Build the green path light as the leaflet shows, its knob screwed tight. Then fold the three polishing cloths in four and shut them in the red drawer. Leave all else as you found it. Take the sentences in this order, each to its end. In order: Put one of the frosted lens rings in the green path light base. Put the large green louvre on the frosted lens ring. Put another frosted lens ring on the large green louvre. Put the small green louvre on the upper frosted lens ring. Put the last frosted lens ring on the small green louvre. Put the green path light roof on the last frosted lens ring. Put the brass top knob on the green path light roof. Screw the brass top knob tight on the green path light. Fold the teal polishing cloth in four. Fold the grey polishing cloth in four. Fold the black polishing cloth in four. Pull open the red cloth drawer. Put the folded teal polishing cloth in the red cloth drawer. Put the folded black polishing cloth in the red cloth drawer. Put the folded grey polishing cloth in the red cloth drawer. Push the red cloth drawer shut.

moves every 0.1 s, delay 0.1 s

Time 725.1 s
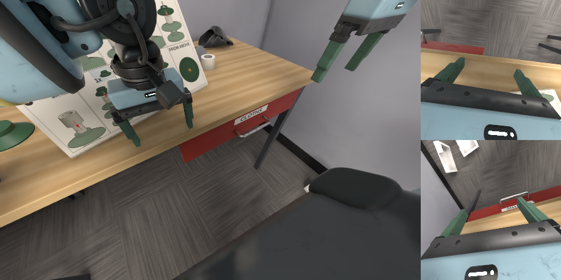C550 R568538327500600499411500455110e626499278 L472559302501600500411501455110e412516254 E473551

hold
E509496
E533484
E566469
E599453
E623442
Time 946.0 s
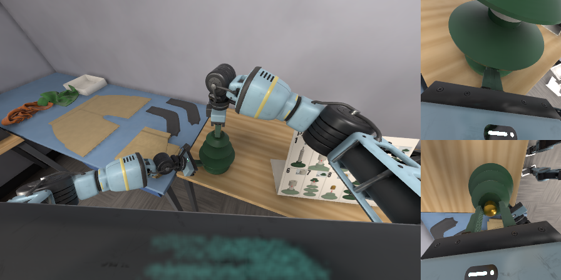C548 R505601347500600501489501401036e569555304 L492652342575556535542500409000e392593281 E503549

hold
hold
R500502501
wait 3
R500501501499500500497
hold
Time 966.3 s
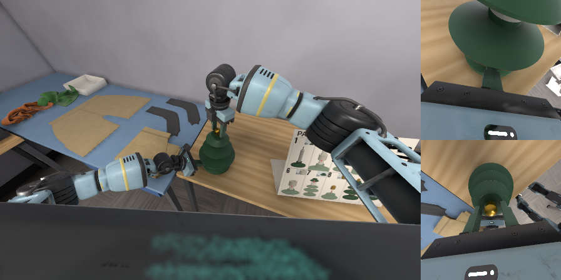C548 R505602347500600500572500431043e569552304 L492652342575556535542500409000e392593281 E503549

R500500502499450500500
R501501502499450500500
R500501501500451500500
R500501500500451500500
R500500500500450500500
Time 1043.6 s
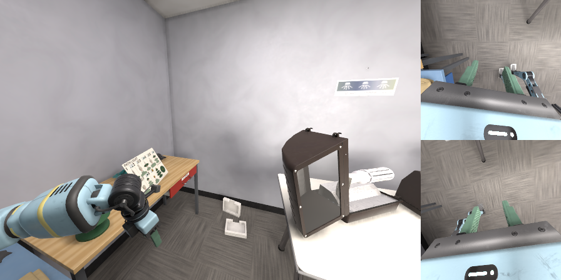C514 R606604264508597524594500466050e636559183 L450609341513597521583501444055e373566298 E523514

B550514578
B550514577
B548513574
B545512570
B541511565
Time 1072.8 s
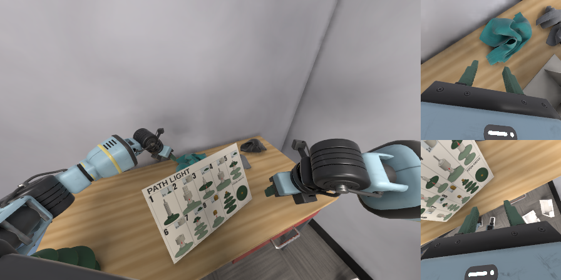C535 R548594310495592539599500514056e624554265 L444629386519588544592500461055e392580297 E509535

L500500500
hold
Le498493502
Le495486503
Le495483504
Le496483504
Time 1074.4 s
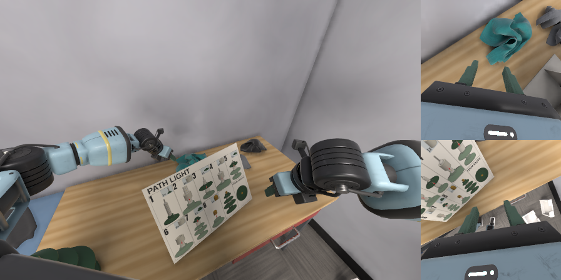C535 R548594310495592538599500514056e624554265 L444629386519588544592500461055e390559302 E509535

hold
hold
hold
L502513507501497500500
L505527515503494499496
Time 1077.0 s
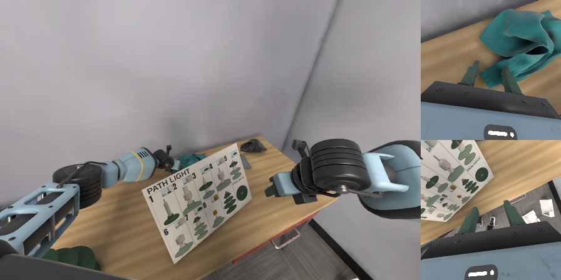C535 R548594310495592538599500514056e624554265 L448660398513584553597500477050e411579307 E509535

hold
hold
hold
hold
hold
hold
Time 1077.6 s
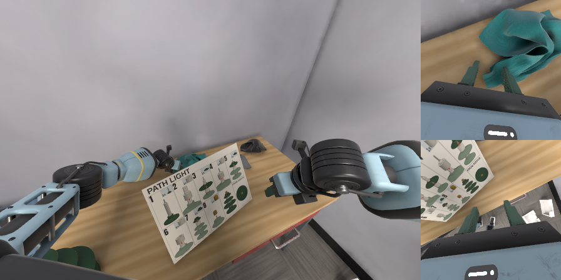C535 R548594310495592538599500514056e624554265 L448660397513584553597500477050e411578306 E509535

L499501500
L500502500
L500502500
L500502500500500500490
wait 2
L499502499
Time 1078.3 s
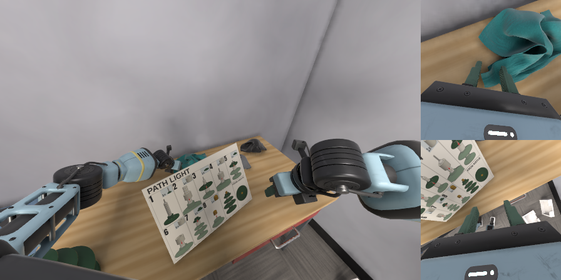C535 R548594310495592538599500514056e624554265 L448660398513584553597499477040e411579306 E509535

L499503500
L499503500
hold
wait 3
L499503500500500501500
hold
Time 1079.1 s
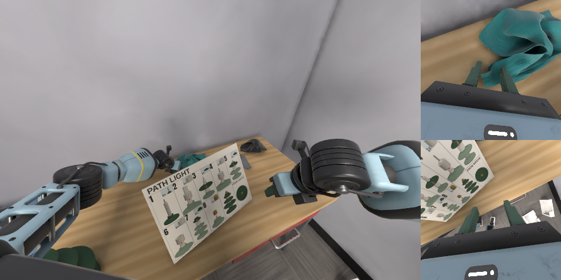C535 R548594310495592538599500514056e624554265 L448660398513583554597499477040e411579306 E509535

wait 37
L499504500
L499504500500500501490
hold
L498503499
L498503499499500501497
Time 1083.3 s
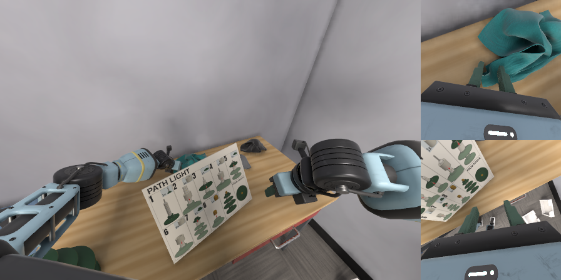C535 R548594310495592538599500514056e624554265 L448660398514583554597500476030e410579306 E509535

L498504500499500501490
hold
L498503500500500501509
hold
hold
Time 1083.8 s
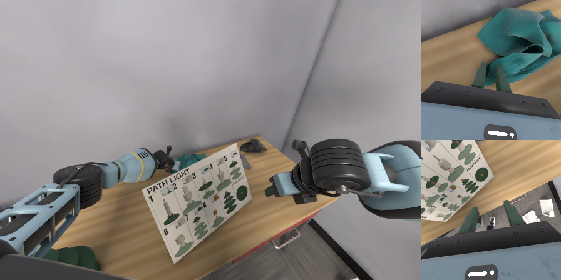C535 R548594310495592538599500514056e624554265 L448660398513583554597500476029e410579306 E509535

hold
L500503499499500500490
hold
hold
L499503500
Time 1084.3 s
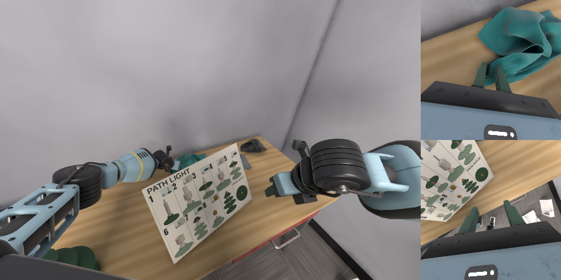C535 R548594310495592538599500514056e624554265 L448660397514583553597499476020e410579306 E509535

L499503500500500501490
hold
L499503500500500501495
L499504500499500500495
hold
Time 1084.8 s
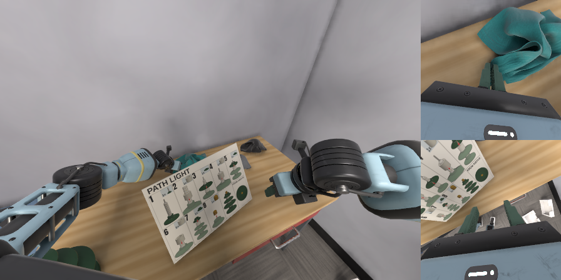C535 R548594310495592539599500514056e624554265 L448660398513583554597500476005e411579306 E509535

L500503499
hold
L500503500500500501490
hold
hold
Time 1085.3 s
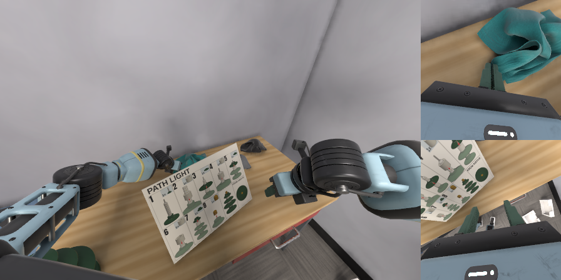C535 R548594310495592538599500514056e624554265 L448660398513583554597500476004e411579306 E509535

hold
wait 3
L500492500
L499483499
L499472496
L499466493
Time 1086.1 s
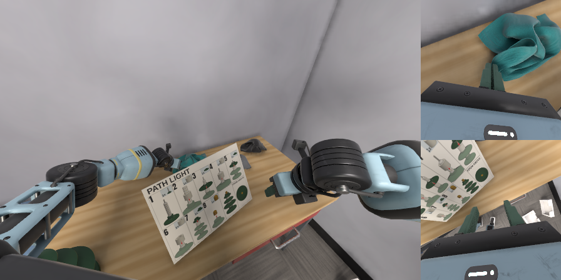C535 R548594310495592538599500514056e624554264 L448653397513583554597501476003e406575306 E509535

L499462491
L500462491
L500462492
L499465492
L499479495
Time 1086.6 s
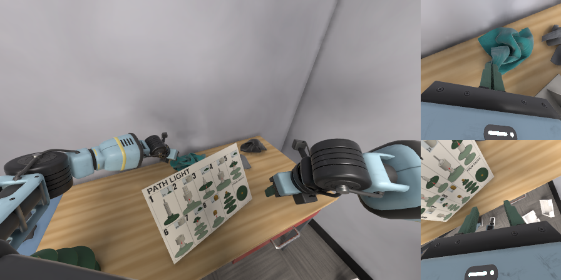C535 R548594310494592538599500514056e624554265 L447632392513583554597500476003e395564304 E509535

L500494498
hold
hold
hold
hold
hold
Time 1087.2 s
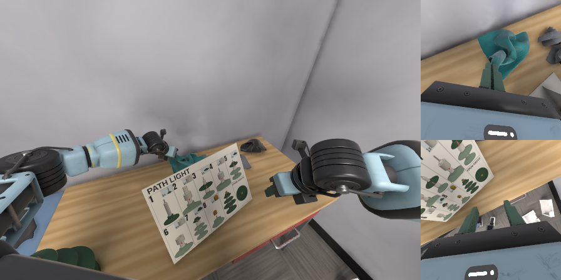C535 R548594310495592538599500514056e624554265 L447631392513583554597500476003e394563304 E509535

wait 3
L503485499501500499500
L506471499503501499500e493485498
L506464499504502499500
L506466498504501499500
L506466498504501499500
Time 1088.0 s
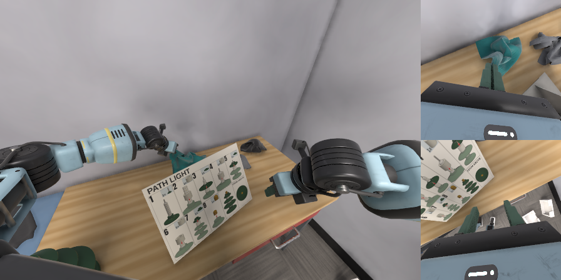C535 R548594310495592538599500514056e624554265 L449619392515581557597500475003e391557303 E509535

L507466498504502499500
L506465499504502498500
L506465498504502498500
L506465498504501499500e496486498
L507466498505501499500e497485498
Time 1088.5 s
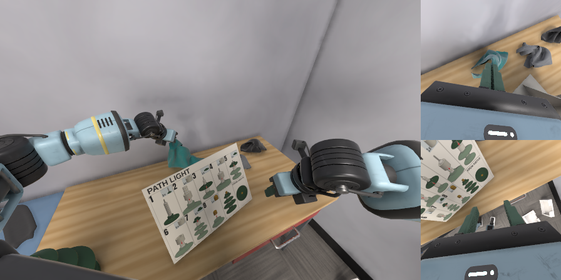C535 R548594310495592538599500514056e624554265 L453599390519576563596499472003e388551301 E509535

L507465499505501499500
L507463499506502498500
L507462499506502498500
L506462499506501498500
L507462499506501498500
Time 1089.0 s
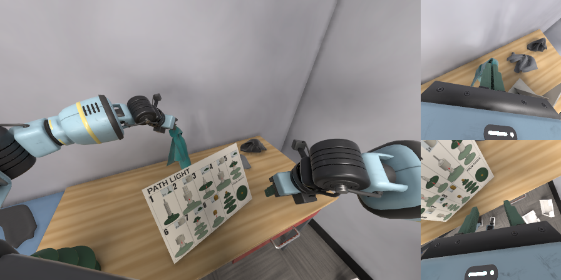C535 R548594310495592538599500514056e624554265 L457579390523568570595500469003e386545300 E509535

L507463499506501498500
L507462499507501498500e499487498
L507462498507501497500e499486498
L506461498506501497500
L506462499506502498500
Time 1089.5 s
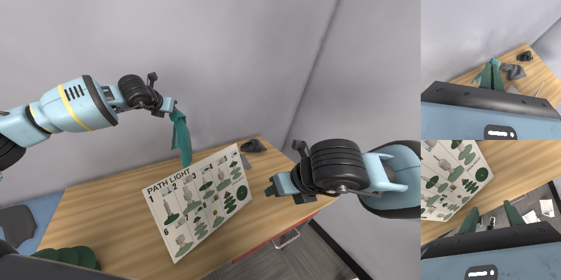C535 R548594310495592538599500514056e624554265 L460558389527558577595499468003e386538299 E509535

L507461499506502498500
L507462498506501498500
L507461498507501498500
L508462498506501498500
L507462499506501498500e505486500
